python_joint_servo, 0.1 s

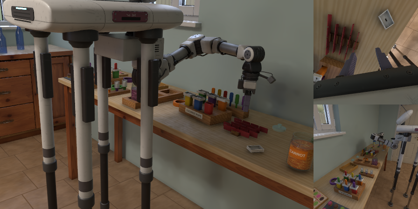R joints -9 108 82 114 70 90 -50, 516 -329 1018, 0 2 -100, -83 -56 -1, 50. Torso joints 638. Base. Camera -589 -966 1407, 65 70 -31, 74 -67 4
arm.servo_j([-0.166, 1.883, 1.438, 1.994, 1.227, 1.577, -0.867])
arm.gripper.move(0.050)
torso.move(0.638)
base.move(0.000, 0.000, 0.000)

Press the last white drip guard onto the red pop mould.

arm.servo_j([-0.005, 1.903, 1.493, 1.919, 1.231, 1.540, -1.068])
